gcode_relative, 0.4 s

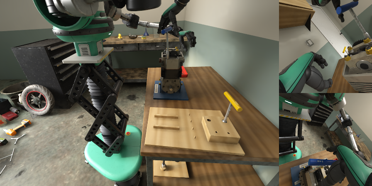R 399 26 1150, 0 1 -100, -61 79 1, 96, tips 14 -20 120, 22 113 121, 4 122 123, -14 117 118, -34 116 93. L 550 153 1044, 30 -51 -81, -37 72 -59, 42, tips 15 -18 124, 21 -75 125, 4 -76 125, -9 -41 57, -21 -41 52. Base. Camera 316 -740 1242, -10 85 -51, 100 8 -6

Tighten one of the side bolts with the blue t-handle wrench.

T1 G91 G1 X0.0 Y0.0 Z0.0 A0.0 B0.0 C0.0 S43.7
T1 M100 (thumb) -1.6 34.6 4.1
T1 M100 (index) 2.1 -30.6 6.5
T1 M100 (middle) -1.0 -26.3 3.4
T1 M100 (ring) -3.7 -26.6 4.6
